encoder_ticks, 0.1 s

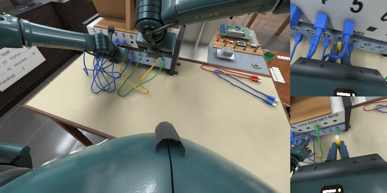R joints 114 6 -109 94 -104 78 -78, 522 17 190, 59 -12 -80, -21 -98 0, 13. L joints 101 39 -124 91 -127 34 -112, 641 197 74, 69 -14 -71, -20 -98 0, 13. Torso joints 340. Base. Head 8 52. Camera 103 11 461, 61 9 -79, 14 -99 0
3349,2111,802,3118,870,2932,1165,13,3198,2490,642,3079,598,2434,776,13,340,0,0,2048,2140,2640

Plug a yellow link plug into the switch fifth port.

3348,2112,802,3116,870,2931,1163,0,3195,2479,642,3060,611,2426,764,0,340,0,0,2048,2139,2640
